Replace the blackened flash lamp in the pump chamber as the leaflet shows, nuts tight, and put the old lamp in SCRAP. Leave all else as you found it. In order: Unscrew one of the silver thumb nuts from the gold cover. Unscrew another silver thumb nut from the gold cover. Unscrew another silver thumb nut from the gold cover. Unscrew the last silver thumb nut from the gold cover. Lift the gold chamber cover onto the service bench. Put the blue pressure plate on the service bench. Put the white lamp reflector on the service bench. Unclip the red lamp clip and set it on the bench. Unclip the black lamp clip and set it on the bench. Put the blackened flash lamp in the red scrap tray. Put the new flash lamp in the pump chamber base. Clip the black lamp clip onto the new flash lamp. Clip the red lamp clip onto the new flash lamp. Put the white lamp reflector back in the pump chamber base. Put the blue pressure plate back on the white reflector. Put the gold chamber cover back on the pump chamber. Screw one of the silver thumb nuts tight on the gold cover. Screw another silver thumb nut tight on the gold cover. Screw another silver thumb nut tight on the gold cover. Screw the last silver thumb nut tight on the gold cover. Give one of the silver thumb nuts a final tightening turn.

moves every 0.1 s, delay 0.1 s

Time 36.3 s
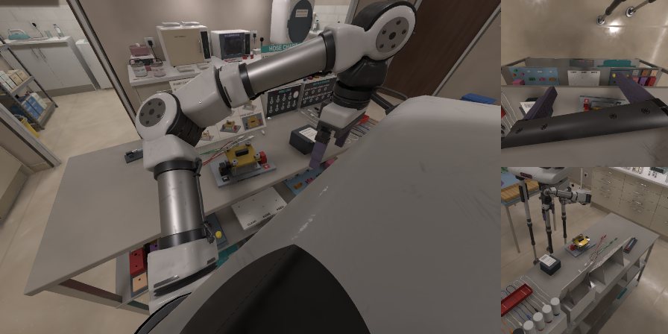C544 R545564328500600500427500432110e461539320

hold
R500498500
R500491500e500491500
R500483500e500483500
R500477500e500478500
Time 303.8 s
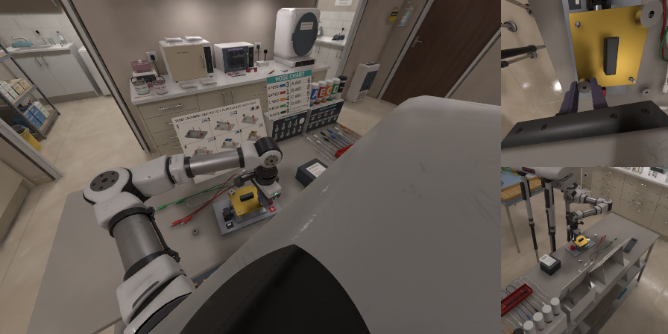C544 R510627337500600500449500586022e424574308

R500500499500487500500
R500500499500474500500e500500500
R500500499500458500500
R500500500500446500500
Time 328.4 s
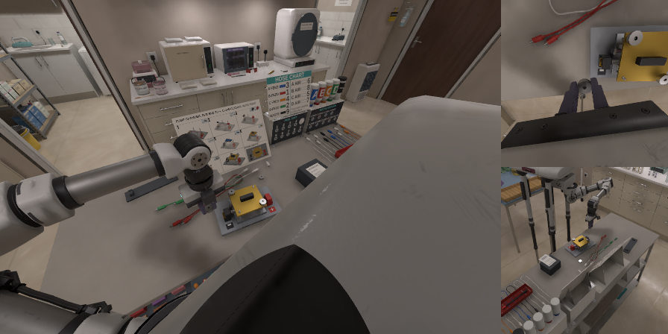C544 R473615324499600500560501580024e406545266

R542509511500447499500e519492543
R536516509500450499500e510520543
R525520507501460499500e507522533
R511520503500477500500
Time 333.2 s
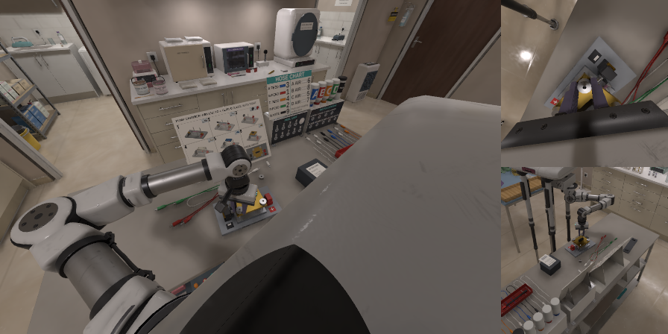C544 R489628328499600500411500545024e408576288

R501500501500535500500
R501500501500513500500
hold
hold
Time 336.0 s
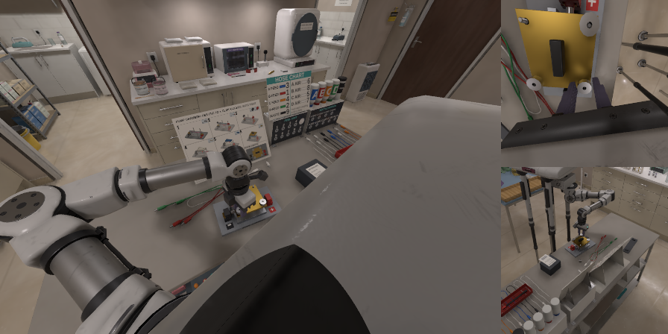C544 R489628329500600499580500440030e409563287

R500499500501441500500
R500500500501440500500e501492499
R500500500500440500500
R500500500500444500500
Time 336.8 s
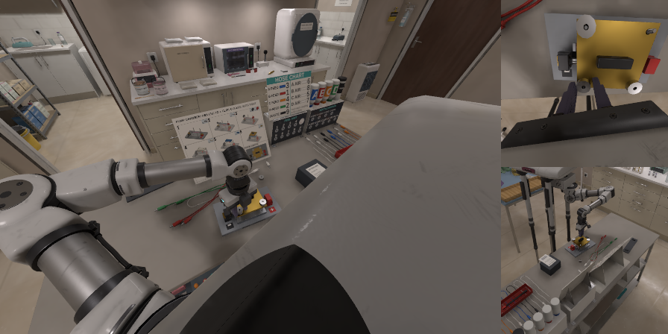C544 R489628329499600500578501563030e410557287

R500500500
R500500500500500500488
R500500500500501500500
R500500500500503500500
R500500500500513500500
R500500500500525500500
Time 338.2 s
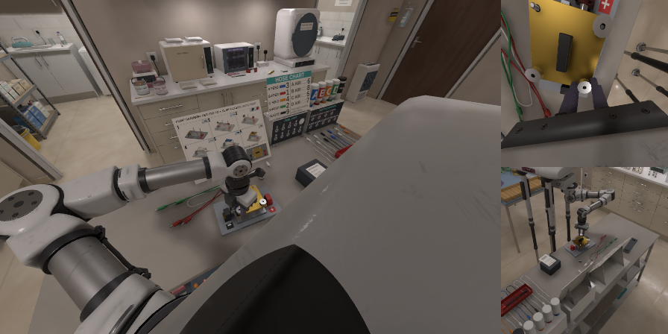C544 R489628328499600500561500420023e409566287

R500500500500560500500
R500500500500560500500
R500500501500559500500
R500500501500559501500
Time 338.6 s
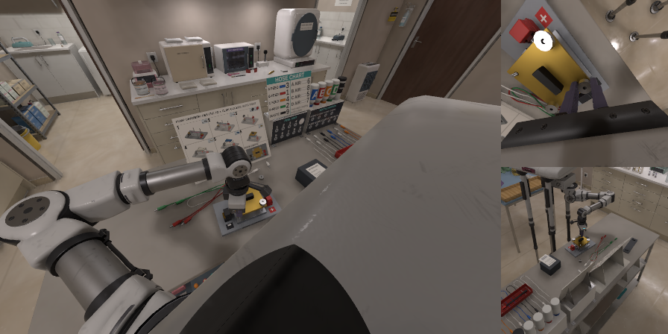C544 R489628328500600500465500406022e408570287

R500500501500560501500e500510502
R500500501500560501500
R500500501500560500500
R500500502500560500500
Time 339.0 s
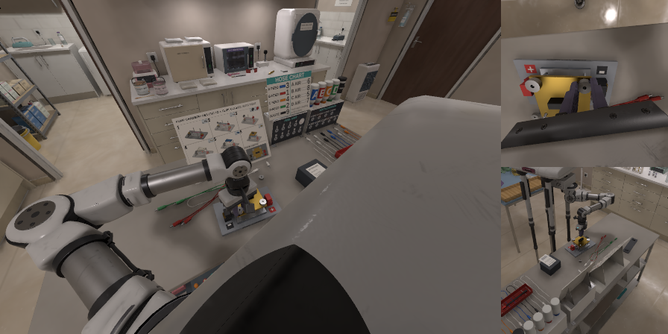C544 R489628328499600500409499458022e408574288

R501500502500560501500
R501500502500560501500e501508503
R501500502500560500500
R501500502500555500500
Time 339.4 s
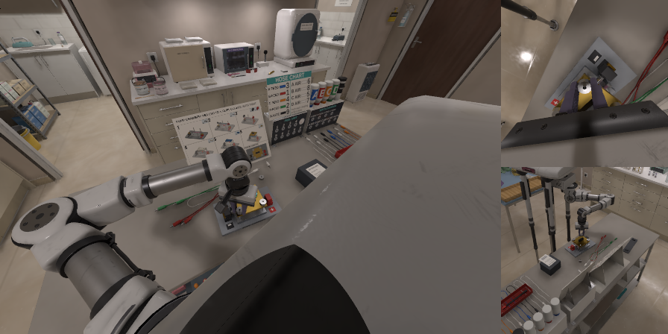C544 R489628328499600499417500555022e409577288

R501500502500534500500
R502500501500513500500
hold
hold
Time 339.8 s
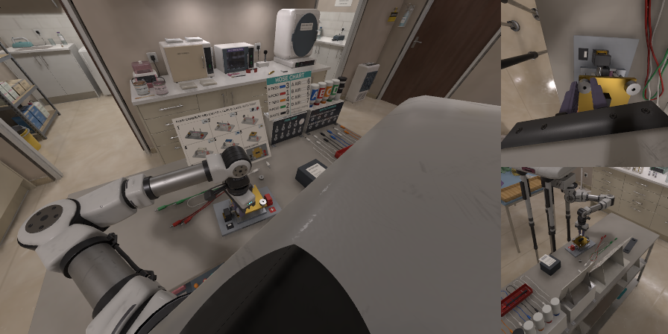C544 R489628328499600499438500578022e409577288

R500500500500500500500
hold
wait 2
R501500501500499500510
R502500501501496499508
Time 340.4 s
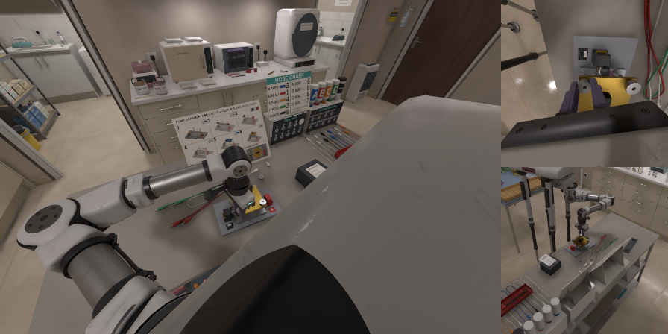C544 R489628328499600499438500578022e409577288

R502500501501486499500
R502500501500474500500
R501500501500459500500
R500500500501447500500
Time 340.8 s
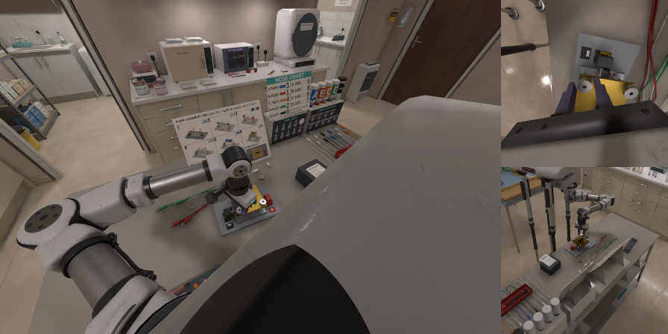C544 R489628329499600499413499549030e409576289

R499500500500442500500
R499500500500440499500
R500500500500440499500e499496498
R500500499500441500500
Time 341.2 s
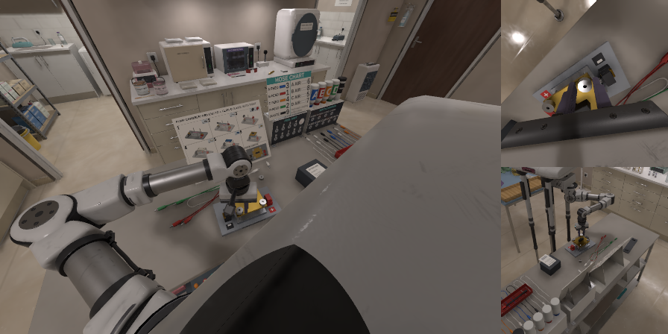C544 R489628329500600500407499464030e408573288

R500500500500440500500
R500500500501440500500
R500500500501440500500
R500500500500441500500e500496500
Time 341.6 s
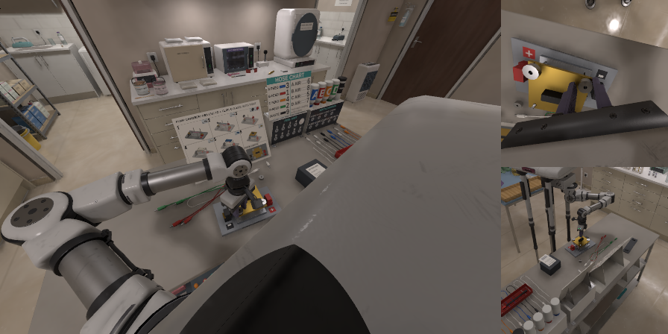C544 R489628328499600500459500409030e409569288

R500500500500441499500
R500500500500440499500
R500500500500440500500
R500500500500440500500
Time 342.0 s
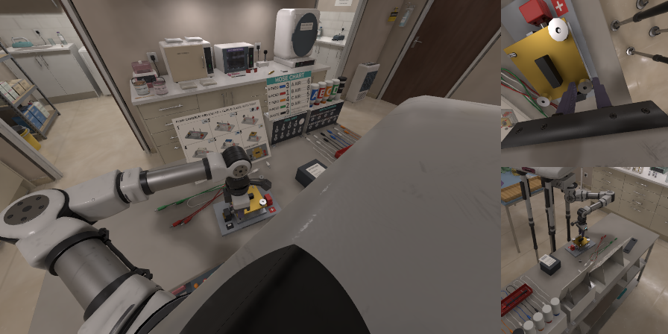C544 R489628329499600499556500417030e409566288

R500500500501440500500
R500500500501440500500
R500500500500441500500
R500500500500441499500
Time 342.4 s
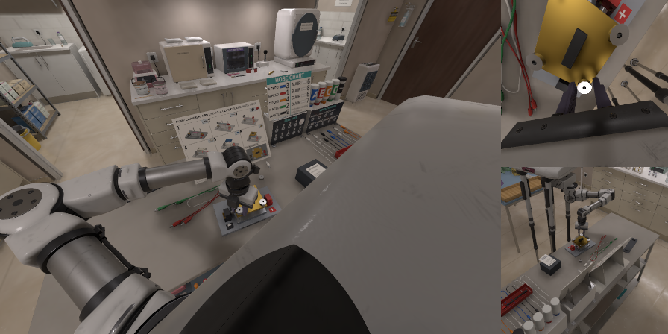C544 R489629329499600500598501481030e410562287

R500500500500440500500e501492499
R500500500500444500500
R500500500501465500500
hold
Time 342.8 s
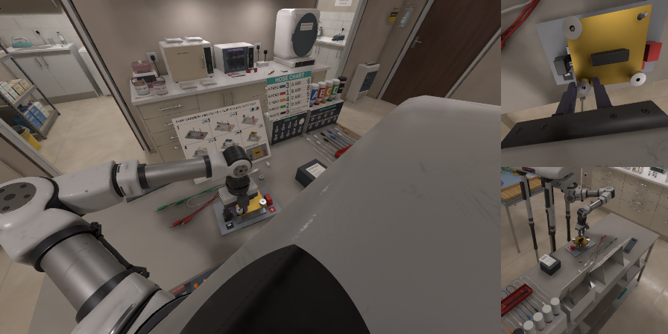C544 R489628329499600499581501559030e410558286

R500500500500498500500
hold
hold
R500500500500501500487
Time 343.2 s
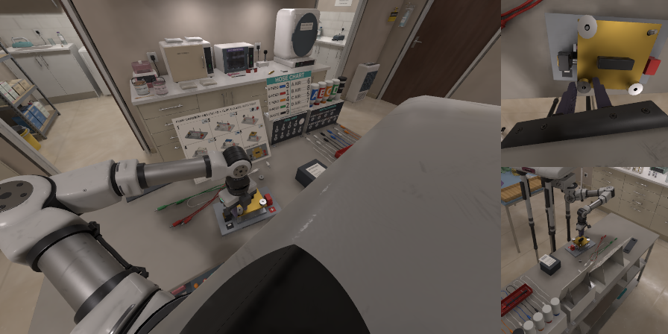C544 R489628329499600500578501563030e410558287

R500500500500503500500
R500500500500513500500
R500500500500526500500
R500500500500541500500
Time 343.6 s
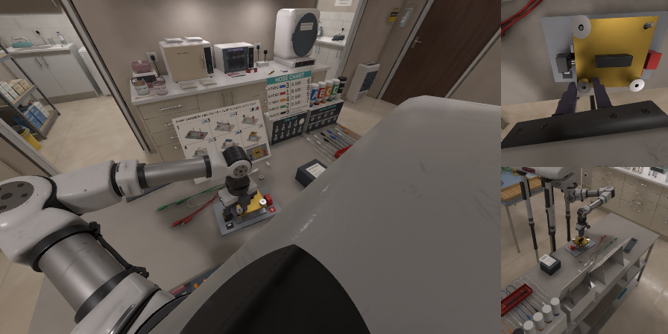C544 R489628328499600500589501546024e410559287

R501500501500553500500
R501500500500558500500e499513502
R501500500500560500500
R501500500500560500500
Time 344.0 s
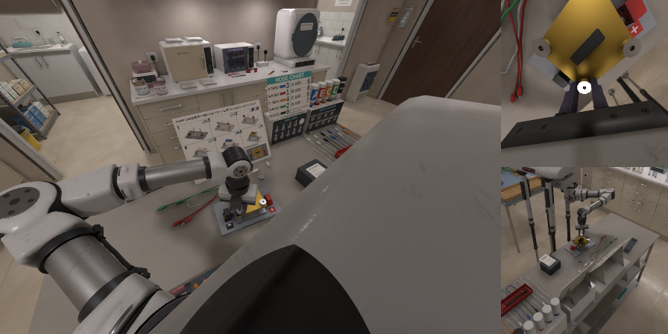C544 R489629328499600500594501465023e409563287

R501500500500560500500
R501500501499560500500e499511502
R501500501499560500500
R501500501500559500500
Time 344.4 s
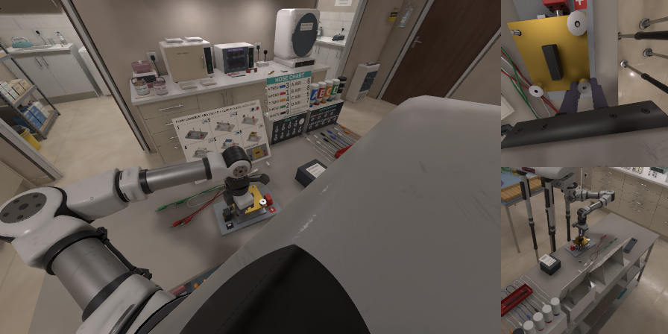C544 R489629328500600499531499405023e409567288

R500500500500559500500e498510500
R500500501500560500500
R500500501500560500500
R500500501500560500500
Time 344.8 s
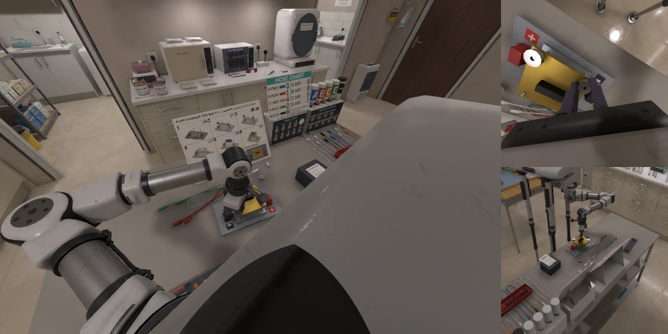C544 R489629328499600499445499416022e409571288

R500500501500560500500e500510501
R500500502500560500500
R500500502500560500500
R501500502501559500500
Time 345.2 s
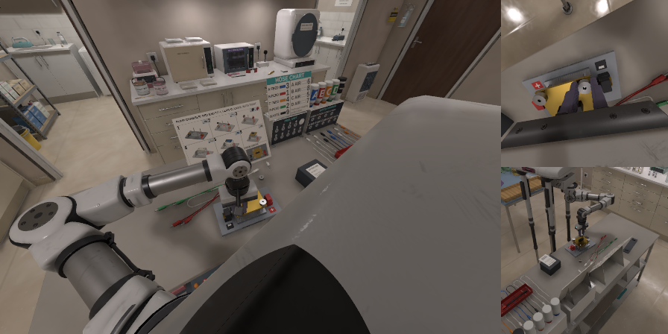C544 R489629328499600499400499491022e408574288

R501500502501559500500
R501500502500560500500e501507502
R501500502500556500500
R502500502501535500500
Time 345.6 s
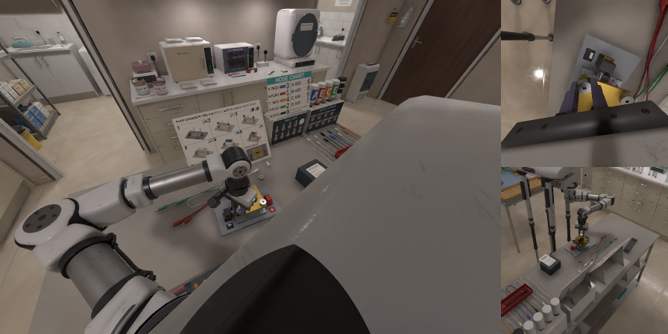C544 R489629328499600499434500575022e409577288

R502500502501513500500
hold
hold
R500500500500500500500
hold
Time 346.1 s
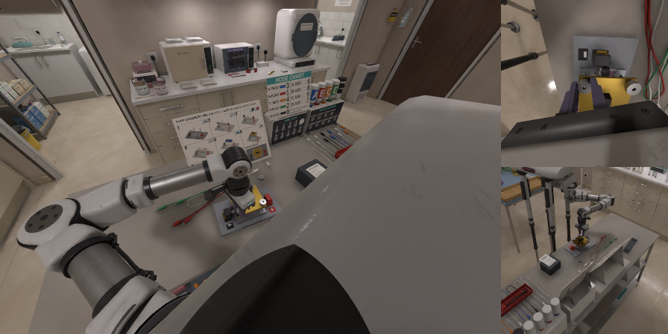C544 R489629328499600499438500579022e409577288

hold
hold
R502500501500499500510
R502500502501495499508
R502500502501478499500
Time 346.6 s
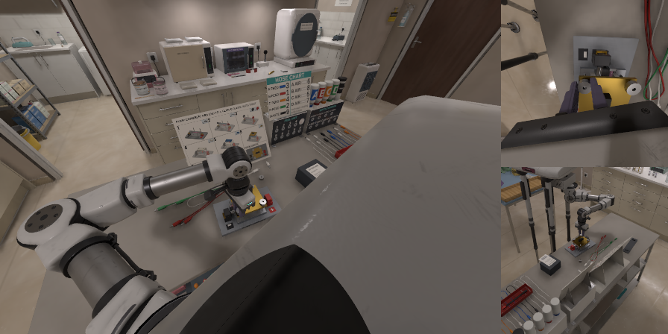C544 R489629328499600499433500574022e409577288

R502500502501460499500
R502500502501447499500
R500500500500442500500
R499500499500441500500
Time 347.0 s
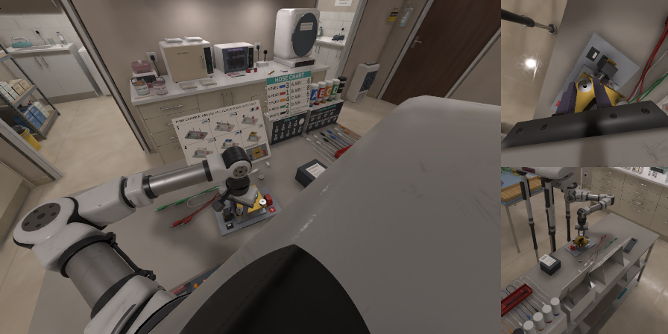C544 R489629329499600500401499516030e409574288

R500500500500440500500
R500500500500440499500
R500500500500440499500e500498499
R500500500500440500500
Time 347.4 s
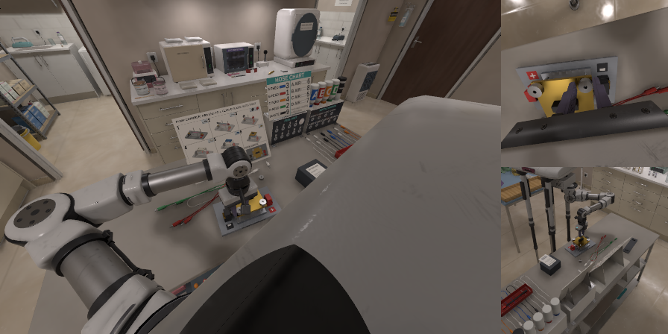C544 R489629329499600500426499432030e408572288

R500500500500441500500
R500500500501441500500
R500500500501440500500
R500500500500440499500
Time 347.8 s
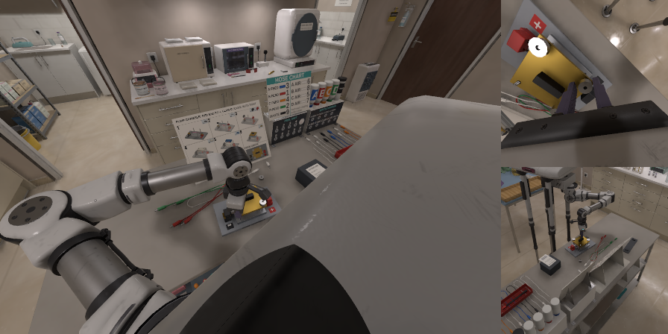C544 R489629329499600500518500402030e409568288

R500500500500440499500
R500499500500440500500
R500499500500440500500
R500500500500441500500
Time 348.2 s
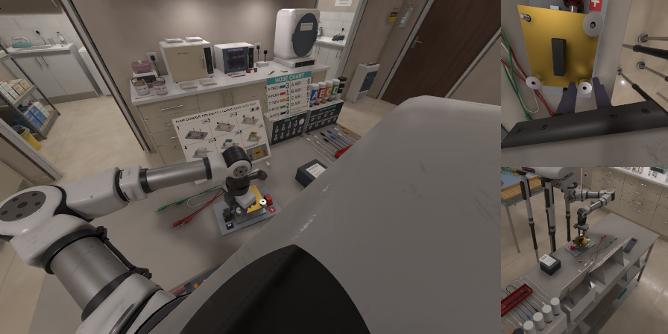C544 R489629329499600499582500443030e409564287

R500500500501441500500e501493499
R500500500501440500500
R500500500500440500500
R500500500500440499500
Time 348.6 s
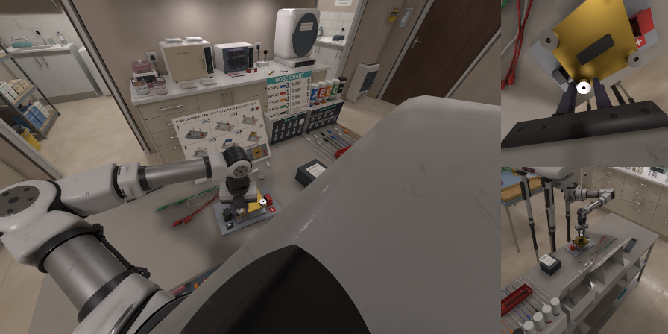C544 R489629329499600500592501539030e410560287

R500500500500440499500
R500500500500441500500
R500500500500441500500
R500500499500440500500
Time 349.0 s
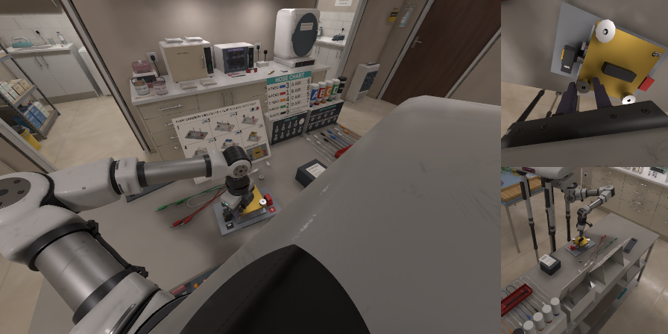C544 R489629329500600500527500596030e411554286

R500500499500444500500e503489499
R500500500500465500500
hold
R500500500500498500500
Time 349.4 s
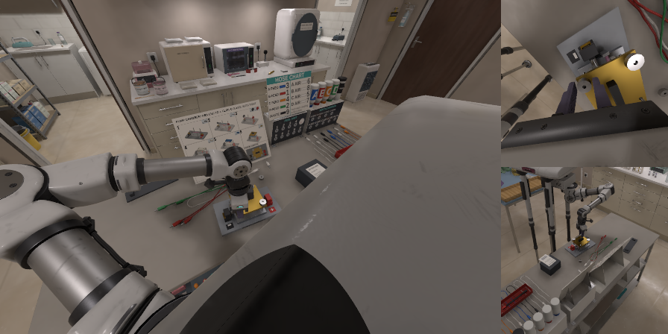C544 R489629328499600499485500599030e412551286

hold
hold
R500500501500501500481
hold
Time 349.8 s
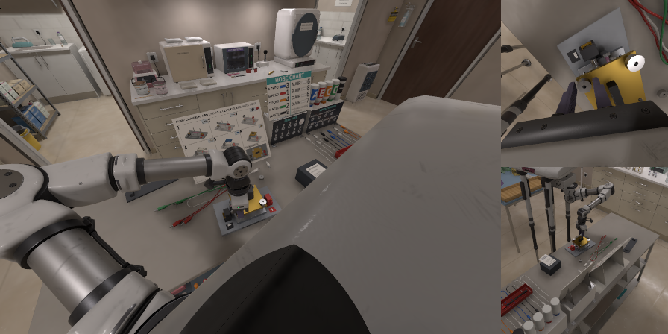C544 R489629329499600500485500599030e412551286

R500500500
hold
hold
hold
R500500500500502500500
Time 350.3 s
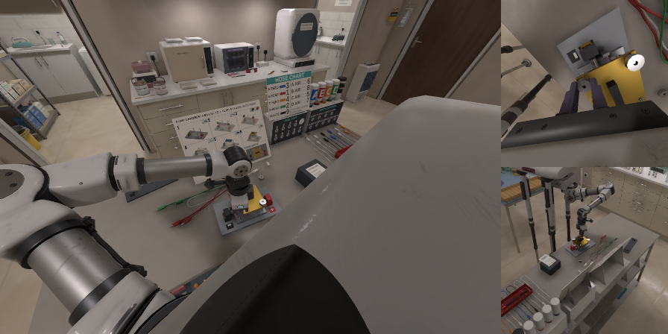C544 R489629328499600499485500599022e412551286

R500500500500514500500
R500500500500528500500
R500500501500543500500
R500500501500554500500e496514501
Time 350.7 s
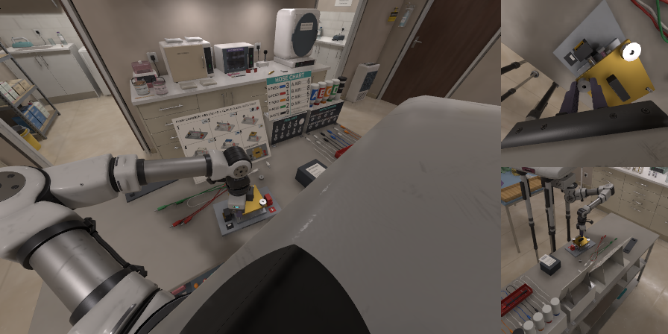C544 R489629328499600499534501594022e411553286

R500500501500559500500
R500500501500560500500
R500500502500559500500
R500500502500559500500e498513502
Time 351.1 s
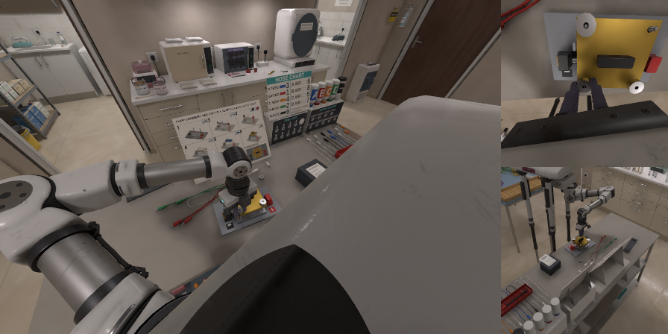C544 R489629328500600499590501543022e410559287

R500500502500560500500
R501500502500560500500
R501500502500560500500
R501500502500560500500e499512502
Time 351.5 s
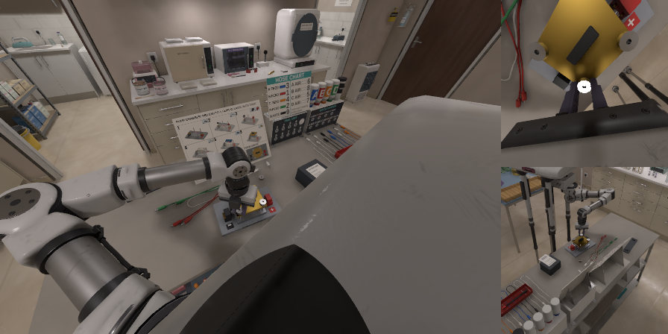C544 R489629328499600499590500456022e409563287

R502500502501560500500
R502500502500560500500
R502500502500560500500
R502500501500560500500
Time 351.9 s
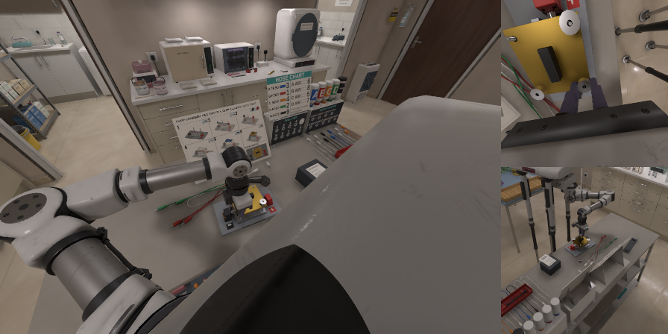C544 R489629328499600499521500402022e409567288

R502500501500560499500e501511502
R503500501500558499500
R503500500500548500500
R502500500500538500500
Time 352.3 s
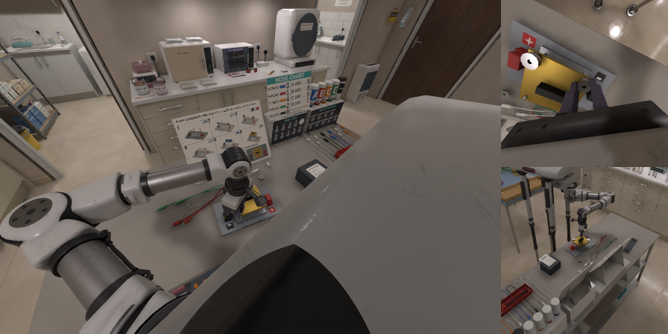C544 R489629329499600500443499418022e409571288

R502500500499533500500
R502500500499532500500e500508502
R502500500499532500500
R502500500499532500500
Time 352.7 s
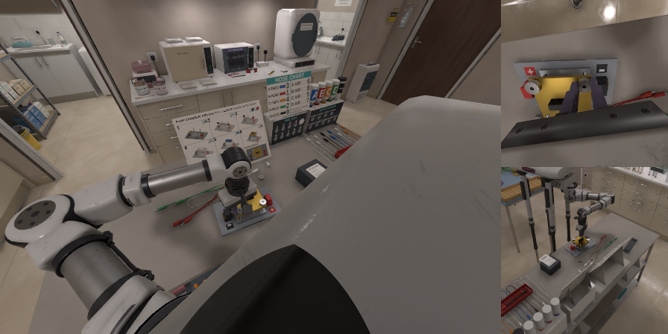C544 R489629329499600500411499454022e409573288

R502500499500532500500
R502500499500532500500
R501500499499532500500
R501500499499532500500
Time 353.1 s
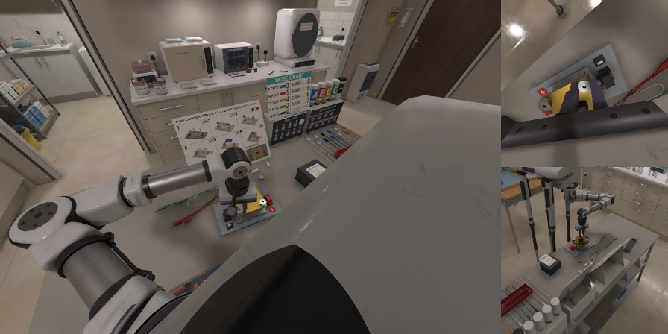C544 R489629329499600500400499506022e408574288

R501500499499532500500
R501500499500531500500
R501500499500524500500e501504501
R501500500500516500500
